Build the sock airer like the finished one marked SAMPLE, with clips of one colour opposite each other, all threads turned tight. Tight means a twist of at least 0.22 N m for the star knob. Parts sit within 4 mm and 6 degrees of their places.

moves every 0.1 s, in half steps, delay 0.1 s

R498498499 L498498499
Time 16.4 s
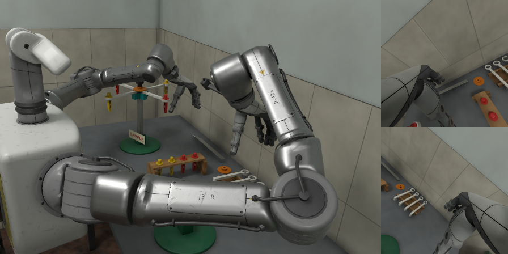C522 R543595460500600500580500560104t509490633i525612635m507613635r489613631e549581370 L500612572500600500420500440104t509510633i525388635m507387635r489387631e400594582

R498496499 L498494499
R498486499e501490503 L498486499e503490499
R496474498e501478503 L498474499e503478499
R496464498e501468503 L496464498e503468499
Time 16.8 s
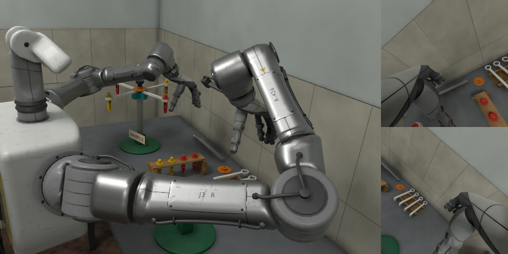C522 R544593460500600500580500560104t509490633i525612635m507613635r489613631e549579370 L500610572500600500420500440104t509510633i525388635m507387635r489387631e400593582

R496454498e501462503 L496454498e504462500
R498450499e502462505 L498450499e507458499
R498456499e501462503 L498456499e504460500
R498464499e502464501 L498462499e503466499
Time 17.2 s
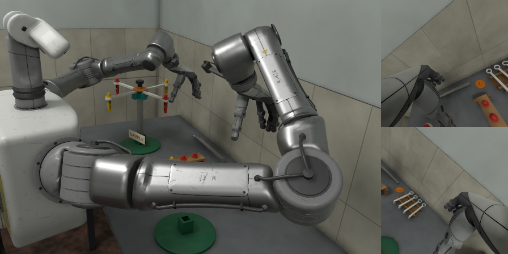C522 R543584460500600500580500560104t509490633i525612635m507613635r489613631e549571371 L500600572500600500420500440104t509510633i525388635m507387635r489387631e400585582

R498460499e501464503 L498460499e503464499
R498458499e501464503 L498458499e504464500
R499460497e501466503 L496462498e504466500
R498460499e501464503 L499460497e504464500
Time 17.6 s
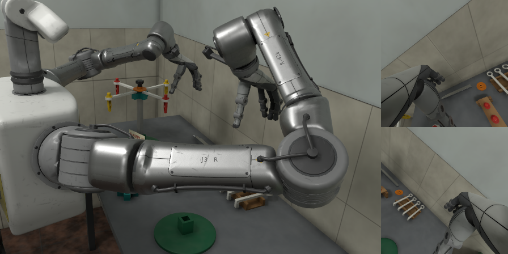C522 R543575460500600500580500560104t509490633i525612635m507613635r489613631e549563371 L500592572500600500420500440104t509510633i525388635m507387635r489387631e400576582

R498464499e501466503 L499464497e503466499
R498462499e501466503 L498462499e503466499
R498462499e501466503 L498462499e503466499
R496464498e501468503 L498462499e503466499
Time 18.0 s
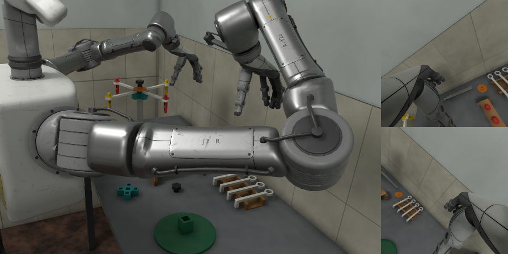C522 R544567460500600500580500560104t509490633i525612635m507613635r489613631e549554371 L500584572500600500420500440104t509510633i525388635m507387635r489387631e400568582

R496466498e501470503 L496466498e503470499
R498466499e501470503 L496466498e503470499
R498468499e502472501 L498468499e504470500
R498464499e501468503 L498464499e504468500
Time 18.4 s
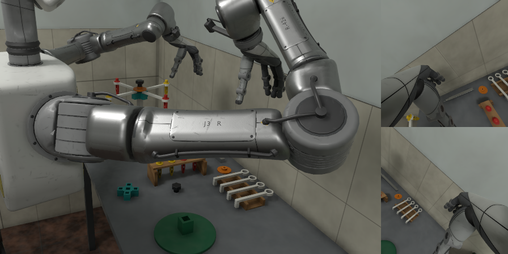C522 R543560460500600500580500560104t509490633i525612635m507613635r489613631e549547371 L500577572500600500420500440104t509510633i525388635m507387635r489387631e400561582

R496464498e501468503 L498464499e504470500
R496466498e501470503 L498466499e504470500
R498468499e501472503 L498468499e505470498
R499474497e502476501 L496474498e503474499
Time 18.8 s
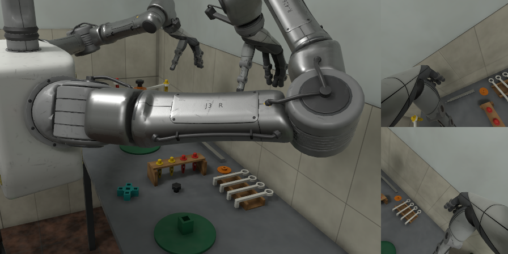C522 R543553460500600500580500560104t509490633i525612635m507613635r489613631e549540371 L500569572500600500420500440104t509510633i525388635m507387635r489387631e400553582

R499482497e503482499 L496482498e500482500
R496494498
L498500499
hold
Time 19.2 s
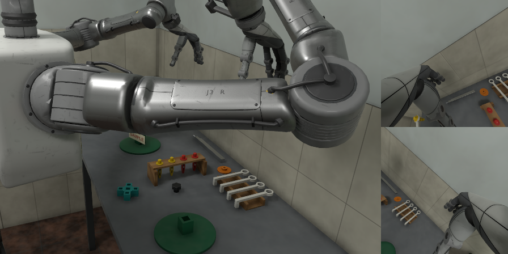C522 R543550460500600500580500560104t509490633i525612635m507613635r489613631e549535370 L500567572500600500420500440104t509510633i525388635m507387635r489387631e400549582

hold
hold
B501502500
B502509500
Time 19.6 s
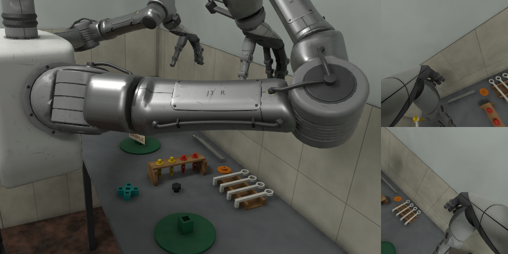C522 R543550460500600500580500560104t509490633i525612635m507613635r489613631e549536370 L500567572500600500420500440104t509510633i525388635m507387635r489387631e400549583

B504518500
B506528500
B508537500
B510545500
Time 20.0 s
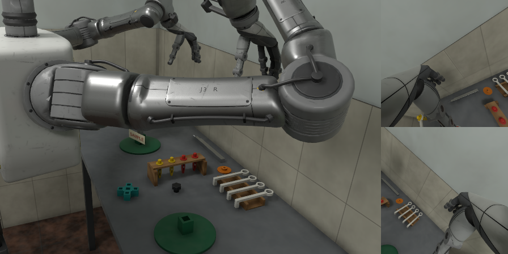C522 R540551468500600500580500560104t509490633i525612635m507613635r489613631e546536377 L496567580500600500420500440104t509510633i525388635m507387635r489387631e397549589

B512551501
B513557501
R498498499 B514562500
B515564500
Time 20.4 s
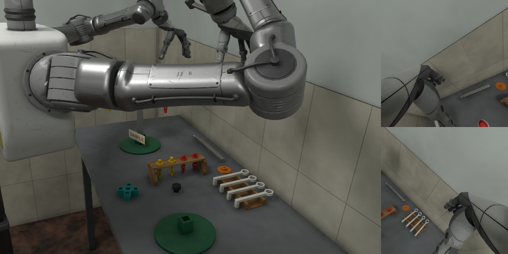C522 R530550490500600500580500560104t509490633i525612635m507613635r489613631e537536398 L486567602500600500420500440104t509510633i525388635m507387635r489387631e387549609

B516567501
B515566501
B515565500
B514563500
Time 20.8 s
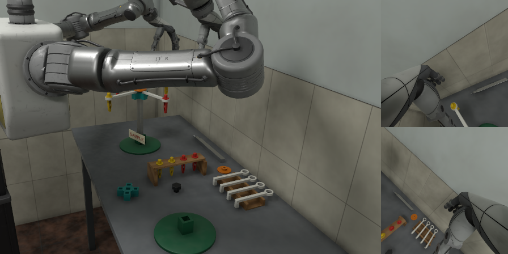C522 R518550518500600500580500560104t509490633i525612635m507613635r489613631e525536424 L474567630500600500420500440104t509510633i525388635m507387635r489387631e375549636

B513558501
B512552501
B511546500
B509538500
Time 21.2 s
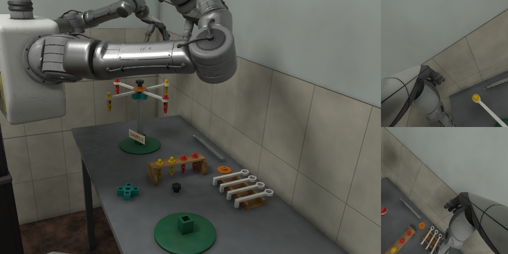C522 R507550542500600500580500560104t509490633i525612635m507613635r489613631e514535449 L463567653500600500420500439104t509510633i525388635m507387635r489387631e364549660

B506529500
B504520500
B503511500
hold
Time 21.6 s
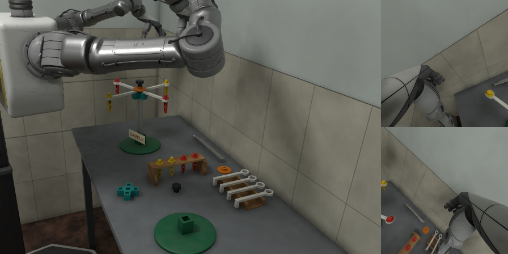C522 R502550552500600500580500560104t509490633i525612635m507613635r489613631e508536461 L458567664500600500420500439104t509510633i525388635m507387635r489387631e358549673

hold
hold
hold
hold
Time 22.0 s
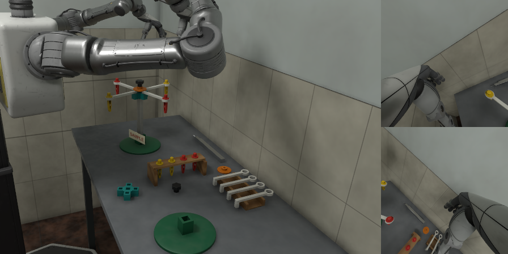C522 R503550552500600500580500560104t509490633i525612635m507613635r489613631e508536462 L459567663500600500420500439104t509510633i525388635m507387635r489387631e358549673

hold
Rr500499500
Rr499479500
Ri501500500r499445485
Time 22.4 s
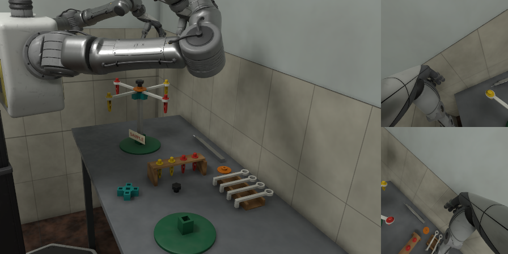C522 R502550552500600500580500560104t509490633i525612635m507613635r489611631e508536462 L458567664500600500420500439104t509510633i525388635m507387635r489387631e358549674

Rr500438458
Rr501459444
Rr502487459
hold
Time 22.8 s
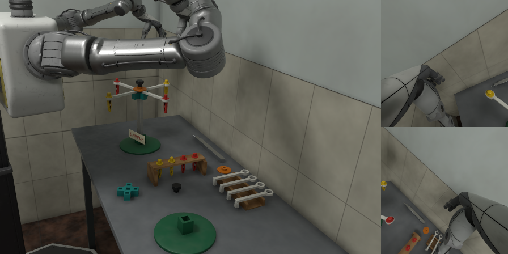C522 R502550552500600500580500560104t509490633i526612635m507613635r488543581e508536462 L458567664500600500420500439104t509510633i525388635m507387635r489387631e358549674

hold
R503516508t501504501i500498501m500498500e500500500
R508534517501502498500t501507501i500494501m500495500e499496497
R513548524501504498500t501509500i500491500m500492500
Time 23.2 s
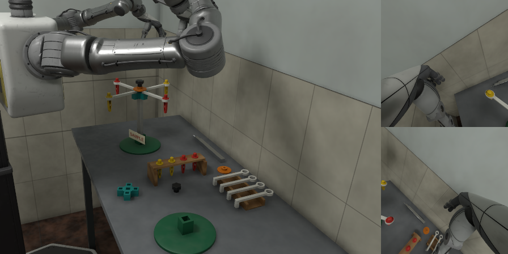C522 R503553553500600500580500560102t509493634i526611635m507611635r490544572e508535462 L458567664500600500420500439104t509510633i525388635m507387635r489387631e358549674

R515560529501504498500t502510500i500492499m500490500
R517570534504504497500t502510500m500490500
R519576540504504497500t502510500i500495499m500489500
R519578540504504497500t502510500i500493500m500489500
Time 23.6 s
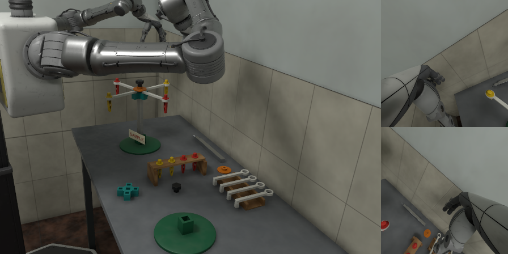C522 R508569562502600501582498557075t511507634i526599635m506597635r490544572e510542466 L458567664500600500420500439104t509510633i525388635m507387635r489387631e358549674

R519580540502504496500t502510500i500490500m500489500
R521578541502504496500t502510500i500490500m500490500
R521580541504504497500t502509500i500490500m500490500
R521580541504506495500t501509500i500490500m500490500
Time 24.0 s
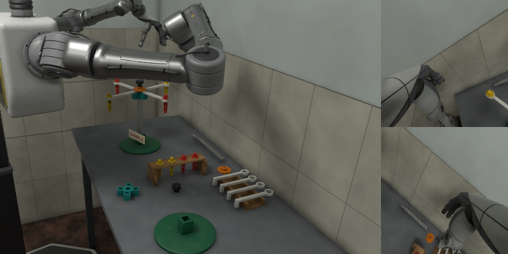C522 R512584570503600502583497555052t513518634i526588635m506585635r490544572e511549471 L458567664500600500420500439104t509510633i525388635m507387635r489387631e358549674

R521580541t500502500i500490500m500495500
R521580541502504496500t500502500i500495500m500496500
R521580541502506496500t500499500i500501500m500499500e496556538
R520580542504506495500t500508499i500498500m500495499r500500498
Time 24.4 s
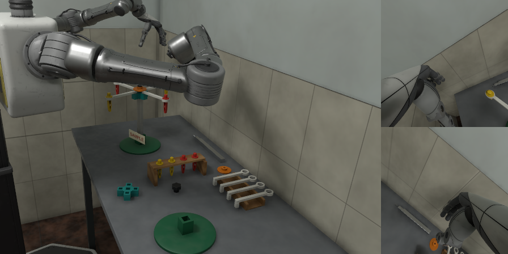C522 R517602579505600502585494552038t514523634i526578635m506577635r490544572e511559477 L458567664500600500420500439104t509510633i525388635m507387635r489387631e358549674

R520582542504504495500t500500501i500498500m500499500r500500499
R521580541502504496500t500501500i500499500m500499500
R521580541502504496500i500499500m500502500
R521580541504506495500
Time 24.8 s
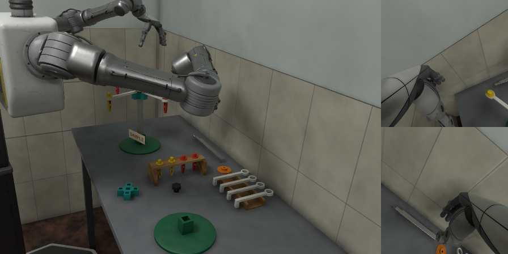C522 R522620588507600503587492549034t514525634i526577635m506575635r490544571e509570485 L458567664500600500420500439104t509510633i525388635m507387635r489387631e358549674

R522580539504506495500e482552543
R522580539502504496500e480552543
R520582538502504496500
R516580532
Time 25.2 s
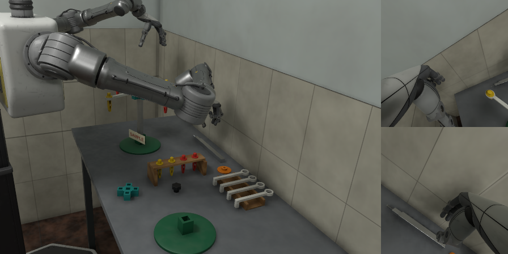C522 R527638597509600504588490546034t514526634i526576635m506576635r490544571e506580494 L458567664500600500420500439104t509510633i525388635m507387635r489387631e358549674

R512578526504504497500
R511572519
R507564512502502496500
R504550506
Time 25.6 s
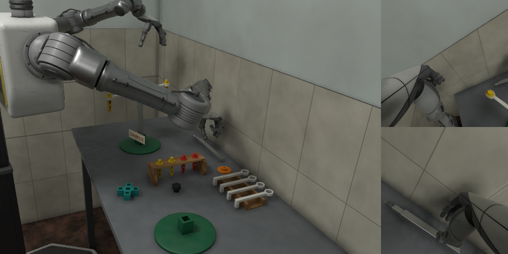C522 R530655603510599505589489544034t514526634i526576635m506576635r490544571e501588502 L458567664500600500420500439104t509510633i525388635m507387635r489387631e358549674

R501534503
R500518500
hold
hold
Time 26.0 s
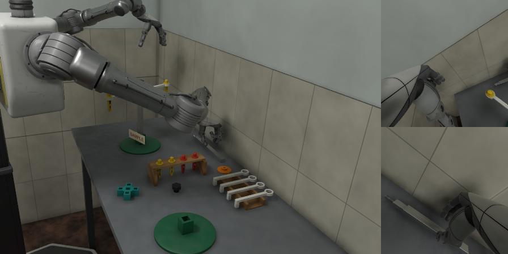C522 R530662604511599505589488544034t514526634i526576635m506576635r490544571e499592504 L458567664500600500420500439104t509510633i525388635m507387635r489387631e358549674

hold
hold
hold
R498496495
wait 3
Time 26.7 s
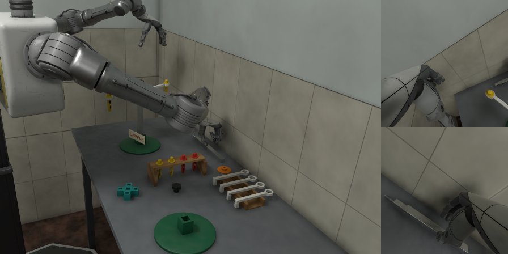C522 R530662603511599505589488544034t514526634i526576635m506576635r490544571e499592504 L458567664500600500420500439104t509510633i525388635m507387635r489387631e358549674

R496514498e489516504
R493530497e486522507
R495536497e490510511
R501530498t500501500i500499500m500499500e499494517
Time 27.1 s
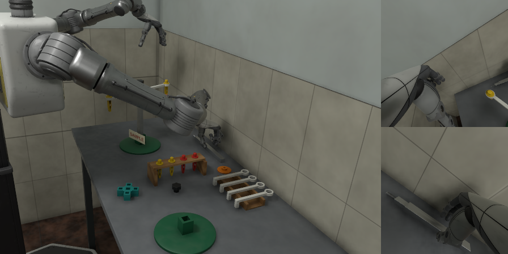C522 R530665603511599505589488544034t514526634i526576635m506576635r490544571e498594504 L458567664500600500420500439104t509510633i525388635m507387635r489387631e358549674

R503520499t501504500i500495500m500496500e499494515
R500508500
R498504499i500495500m500496500
Rt501504500i500495500m500496500
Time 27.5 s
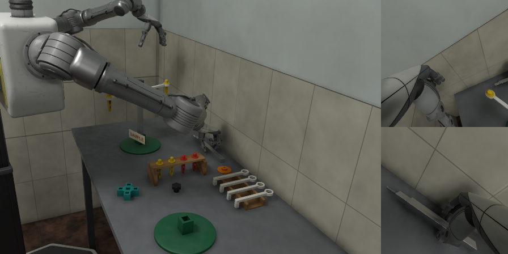C522 R530670603511599505589488544029t515528634i526572635m506573635r490544571e498593506 L458567664500600500420500439104t509510633i525388635m507387635r489387631e358549674

Ri500495500m500496500
Ri500495500m500496500
Rt501505500i500495500m500496500
Ri500494500m500496500
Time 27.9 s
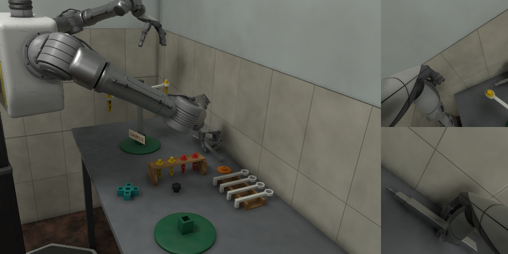C522 R530670604511599505589488544022t515529634i526566636m506568635r490544571e498593506 L458567664500600500420500439104t509510633i525388635m507387635r489387631e358549673

Rt501505500i500496500m500496500
R499498497t500501499i500500499m500496500
R499474497m500496500
R500442496503502499500t501510498i499493498m500498499
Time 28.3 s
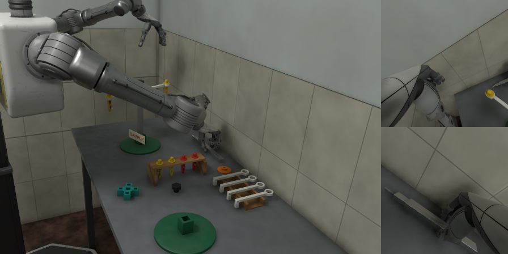C522 R530670604511599505589488544018t515530635i526564636m506564635r490544571e498593506 L458567664500600500420500439104t509510633i525388635m507387635r489387631e358549673

R497406488504506500500t502523494i498488497m500493496r500500497
R496388471506514501500t503530490i497484495m500489494
R491390447514528504500t502523490i497488495m499489494r500500497
R487408423520544505500t498490504i501502502m500504504r500500503e514486436
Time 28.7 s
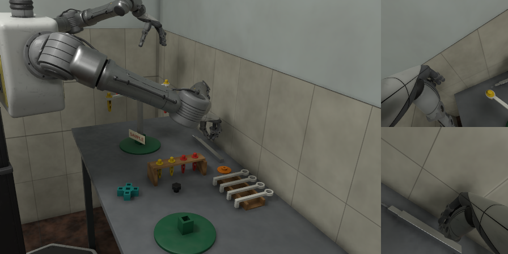C522 R530652601512599508591486539000t518547631i525556634m506556632r490544568e503585501 L458567664500600500420500439104t509510633i525388635m507387635r489387631e358549674

R483436399527558504500t498492504i501499501m501503504e503508427
R481462385531568499500t499496504i501498501m501502504e507490433
R479474380531572495500t500502501m500497501e516462448
R477478379530572492500t501505500e517448464
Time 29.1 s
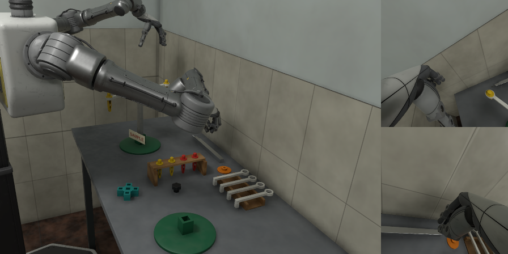C522 R527638582516596522599484497000t517540634i526556635m507557635r490544571e505583485 L458567664500600500420500439104t509510633i525388635m507387635r489387631e358549674

R476480383528572487500t501509497i499495498m500496498r500500499e516448481
R476482385526570483500t502520492i497490496m499491495r500500497e512454497
R479484399519562483500t502520492i497490496m499491495e511460510
R481486414515556483500t501510497i498495498m500497499r500500497e516436536
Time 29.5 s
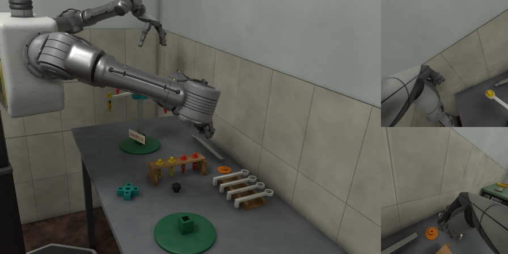C522 R522632554542586530578483440000t518547633i526555636m506552634r490544569e509570478 L458567664500600500420500439104t509510633i525388635m507387635r489387631e358549674

R480486416513556482500t500500499i499498499m501502501r500500497e518392579
R480484407513562477500t500500499r500500497e512378601
R481478394511570472500t500501499i500498499r500500497e501400598
R481476390507574470500r499501498e491434580
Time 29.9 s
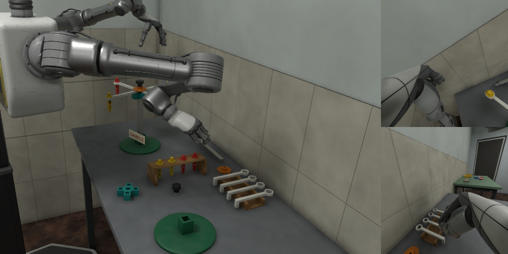C522 R519630537562576520549483414000t518545633i526555635m507553634r490544566e512552491 L458567664500600500420500439104t509510633i525388635m507387635r489387631e358549674

R481476390504574469500e491460557
R480480391498574466500r500501500e495486531
R482482392496576467500r500500501e498494508
R484482393491574467500e502498492
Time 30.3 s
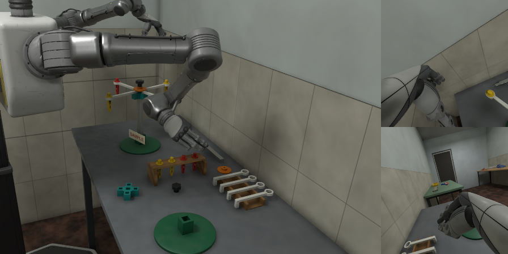C522 R516624512580558485495482402000t518545633i526555635m507553634r489545564e510543502 L458567664500600500420500439104t509510633i525388635m507387635r489387631e358549674

R484482393487574467500e503494484
R485484391483574470500e502492481
R488484393482572472500e504498462
R491486396479570475500t500503500i499497499e507508437
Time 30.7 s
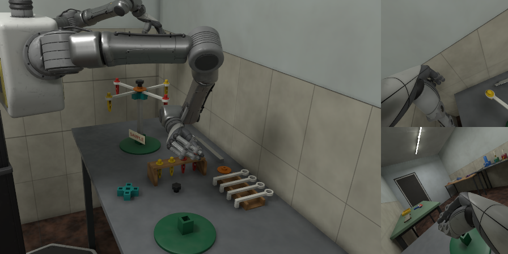C522 R512620488571536439441482421000t518545633i526555635m507553634r489544565e511541499 L458567664500600500420500439104t509510633i525388635m507387635r489387631e358550674

R493498406478562481500t500503500
R494522424482548487500
R495542449486532491500t500503499
R497548474494516495500
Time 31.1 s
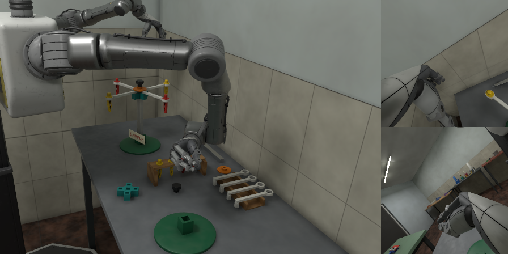C522 R509619467540516410411484458000t518545634i526555635m507554634r489544565e512546486 L458567663500600500420500439104t509510633i525388635m507387635r489387631e358549674

R497540492
R496522498500500500500
hold
hold
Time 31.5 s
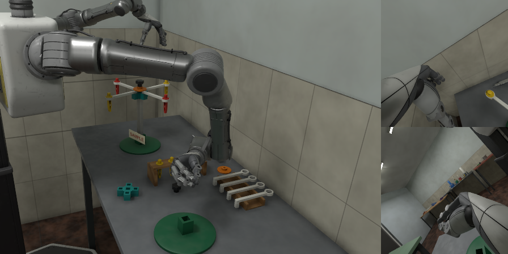C522 R509628463533511406407485466000t518546634i526555635m507554635r489544565e512554486 L458567664500600500420500439104t509510633i525388635m507387635r489387631e358549674

hold
hold
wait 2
R497500501
hold
